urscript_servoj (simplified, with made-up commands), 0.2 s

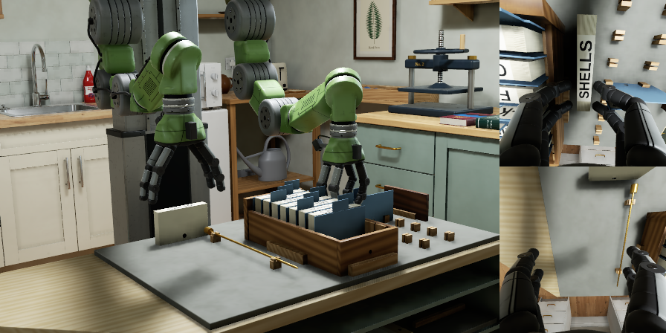R joints 10 -10 87 36 120 148 20, 514 -270 167, 0 0 -100, 0 100 0, 126, tips 18 -74 147, 18 74 146, -18 74 146, -18 -74 146. L joints -10 8 40 65 119 149 42, 545 119 84, 0 0 -100, -6 100 0, 32, tips 18 23 147, 18 -24 147, -18 -24 147, -18 24 147. Torso joints 713. Base. Camera 1612 -866 446, -81 56 -19, 57 82 -3
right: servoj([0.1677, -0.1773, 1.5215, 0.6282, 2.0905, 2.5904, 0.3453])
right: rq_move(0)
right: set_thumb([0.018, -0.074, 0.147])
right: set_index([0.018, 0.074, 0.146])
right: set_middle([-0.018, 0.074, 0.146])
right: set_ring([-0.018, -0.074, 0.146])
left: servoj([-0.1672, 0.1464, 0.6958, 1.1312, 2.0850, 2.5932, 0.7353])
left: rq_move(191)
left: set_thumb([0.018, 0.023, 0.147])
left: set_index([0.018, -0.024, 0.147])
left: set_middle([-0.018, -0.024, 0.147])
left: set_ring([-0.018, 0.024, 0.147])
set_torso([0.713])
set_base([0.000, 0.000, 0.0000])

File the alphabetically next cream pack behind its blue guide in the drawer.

right: set_thumb([0.018, -0.074, 0.146])
left: servoj([-0.1675, 0.1456, 0.6862, 1.1403, 2.0942, 2.5818, 0.7444])
left: rq_move(231)
left: set_thumb([0.018, 0.015, 0.147])
left: set_index([0.018, -0.016, 0.146])
left: set_middle([-0.018, -0.015, 0.147])
left: set_ring([-0.018, 0.016, 0.146])
set_base([0.000, 0.000, -0.0002])
